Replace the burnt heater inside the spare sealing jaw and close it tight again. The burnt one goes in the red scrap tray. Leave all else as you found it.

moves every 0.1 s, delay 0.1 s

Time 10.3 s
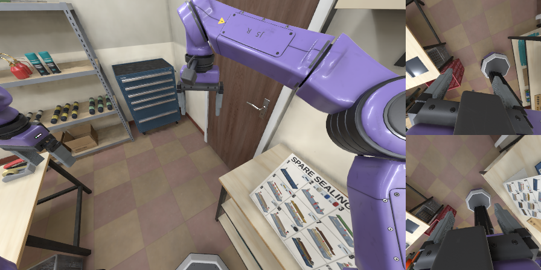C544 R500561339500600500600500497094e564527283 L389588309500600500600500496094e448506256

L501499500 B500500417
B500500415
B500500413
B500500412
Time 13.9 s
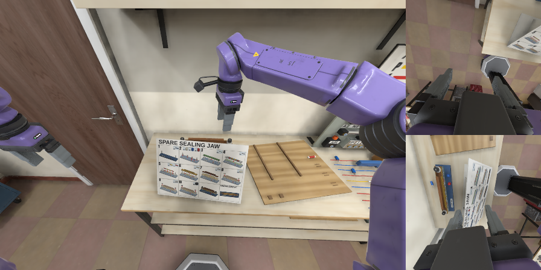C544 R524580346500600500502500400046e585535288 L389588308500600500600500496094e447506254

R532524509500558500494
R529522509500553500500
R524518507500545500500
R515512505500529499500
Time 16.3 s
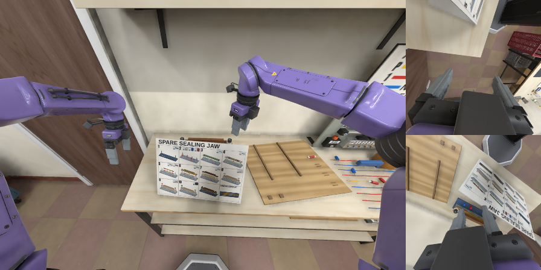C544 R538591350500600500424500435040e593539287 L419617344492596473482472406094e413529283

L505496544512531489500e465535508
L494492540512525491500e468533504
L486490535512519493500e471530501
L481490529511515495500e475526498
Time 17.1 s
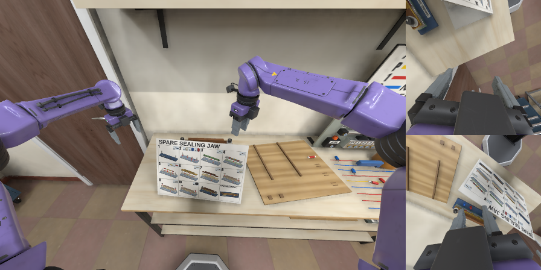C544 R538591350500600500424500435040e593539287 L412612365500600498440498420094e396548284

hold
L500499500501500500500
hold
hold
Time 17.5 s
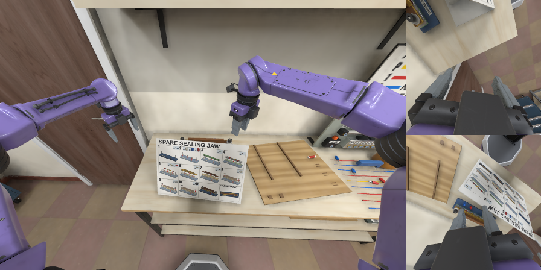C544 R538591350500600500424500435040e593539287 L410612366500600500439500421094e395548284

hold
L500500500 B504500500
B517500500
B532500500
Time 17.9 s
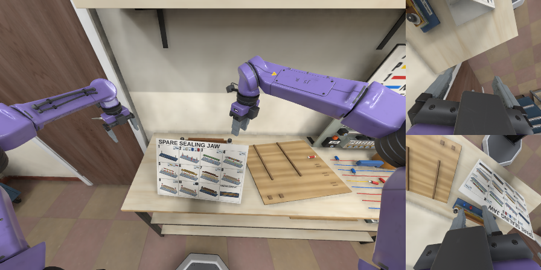C544 R538590350500600500424500435040e593539290 L410612366500600500439500421094e395548286

B543500500
B544500500
B537500500
B521500500
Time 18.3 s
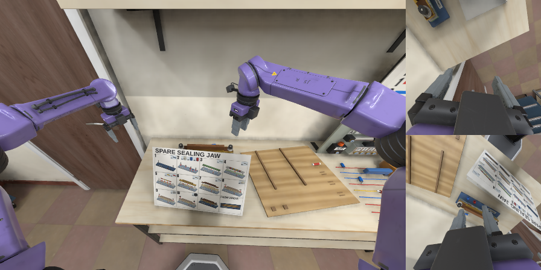C544 R538591350500600499424500435040e593539287 L410613365500600500439500421094e395548283

hold
hold
hold
hold
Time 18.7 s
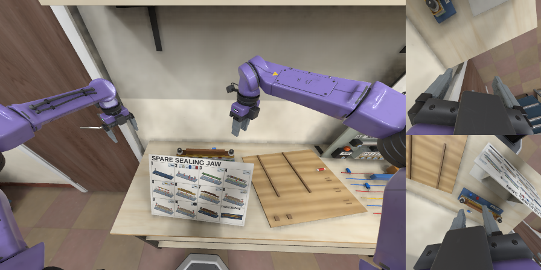C544 R538590350500600500424500435040e594539288 L410611366500600501439501421094e395548285

hold
hold
hold
hold
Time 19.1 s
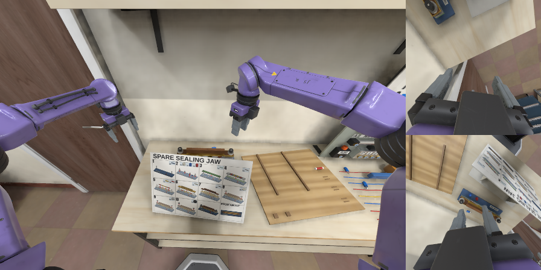C544 R538591350500600499424500435040e593539286 L410613365500600499439500421094e395548282

hold
hold
hold
R502508513500516500500 L509509507500500500491
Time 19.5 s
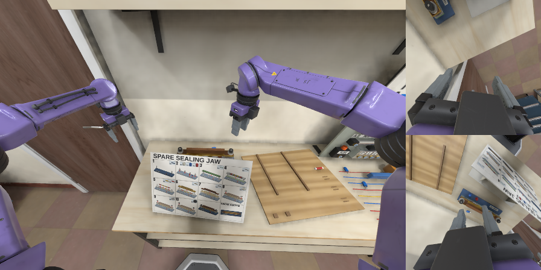C544 R538590350500600500424500435040e593539288 L410612366500600500439500421094e395548285

R505515521500533500500 L520516509500500500471
R507521529500550500500 L536525513
R509525533500558500500 L547533518500500500483
R510528536500562500500 L556539521
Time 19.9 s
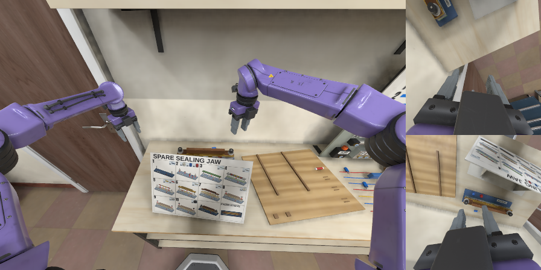C544 R539596357500600500404500472040e590544292 L419618369500600500439500421051e402550291

R510532537500563500500 L559540521500500500494
R508537534501563500500 L557535516500500500500
R506544529501563500500 L553529511
R505553522501561500500 L550524507e531516517
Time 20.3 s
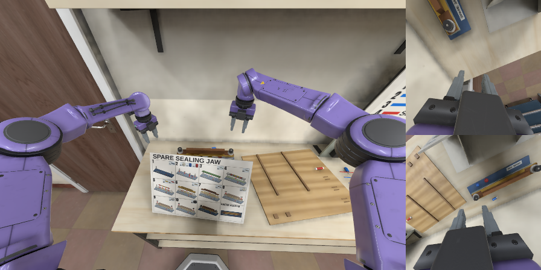C544 R542608370500600499412500548040e583553298 L439631376500600499439499421042e415555300

R503560516501558500500 L550521505
R502565512501555499500 L550520504
R501565509500550499500 L549519503500500500503
R500556506500541500500 L543517502
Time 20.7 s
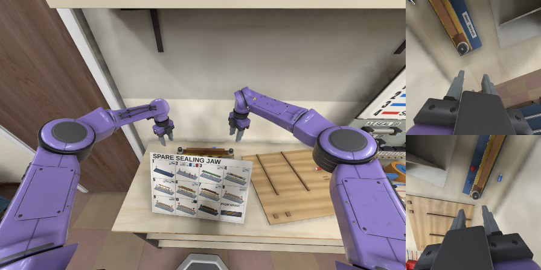C544 R543629376500600500467500594040e580565302 L457639379500600499439499421042e427561305

R500543504501531500500 L535513501501500500495
R499524502501518500500 L521507500
R499510500501508500500
L501500499500500499500
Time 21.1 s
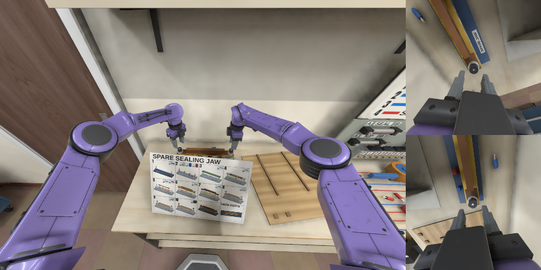C544 R543644377500600500502500600040e578572303 L468643379499600500439499421040e434563307

hold
L500500500
hold
hold
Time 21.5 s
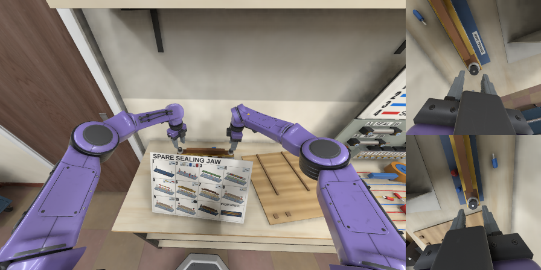C544 R543644377500600500502500600040e579572303 L468644379500600499439500421040e434563307

hold
hold
R499508500 L499508499
R499516500 L498516499500499500500
R498522499 L498522498
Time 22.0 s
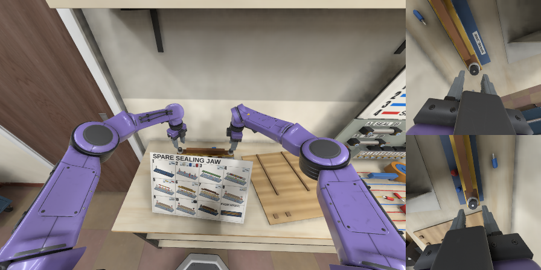C544 R543645377500600500502500600040e578573303 L468645379500600499439500421040e434565307

R499521500 L499521499
R499519500 L500519499
R500516500 L500516499
R500510500 L500510500
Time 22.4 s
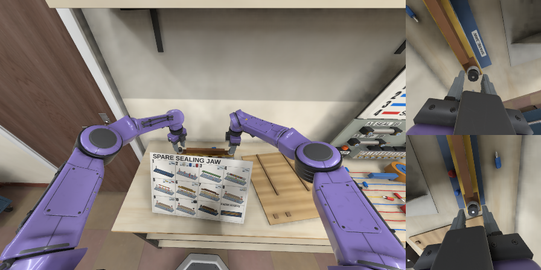C544 R542652377500600500502500600040e577577303 L468652378500600499440500420040e434568308

hold
hold
hold
R500500499500500500474 L500499499500500500474
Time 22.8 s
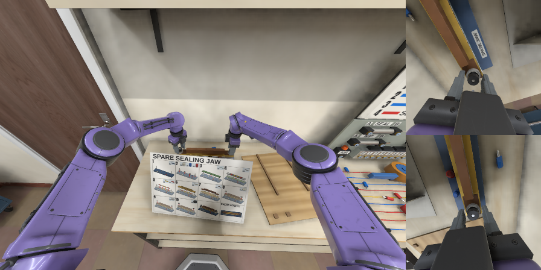C544 R542654377500600500502500600040e577578303 L468654379500600499440500420040e435569308

hold
L500500500
hold
R500500500500487500500 L500500500500488500500
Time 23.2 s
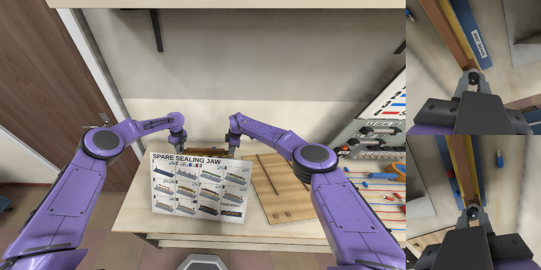C544 R542654377500600500502500600023e577578303 L468654379500600499440500420024e435569308

R500499500500466500500 L500500500500468500500e500498499
R500499501500446500500 L500500500500449500500
R500499501500437500500 L500500500500440500500
R500499501501435500500 L500500500500438501500
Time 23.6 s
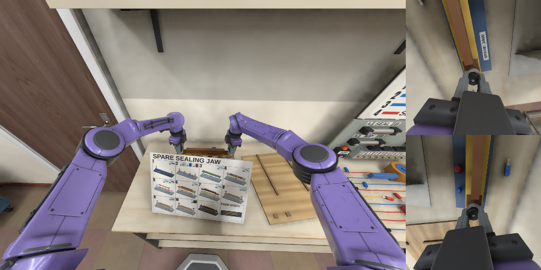C544 R542655377500600500459500591023e577578304 L468655379501600499477500403024e436568308

R500499501501435500500 L500500500500438501500
R500499501501435500500 L500500500500438501500
R500499501501434500500 L500500500500438501500
R500499501500434500500 L500500500500438501500
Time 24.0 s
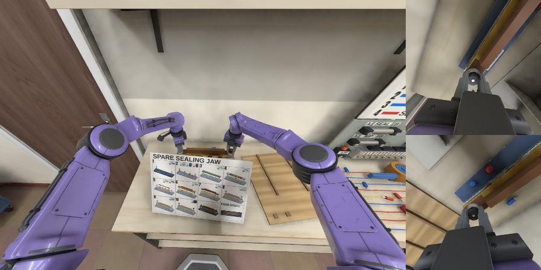C544 R543654377500600500406500533023e577577304 L468654379501600500552499415024e440565308

R500499501500434501500 L500500500500439501500e507495498
R500499501500435501500 L500500500500439500500
R500499501500435501500 L500500500500438500500
R500499501501435501500 L500500500500438500500
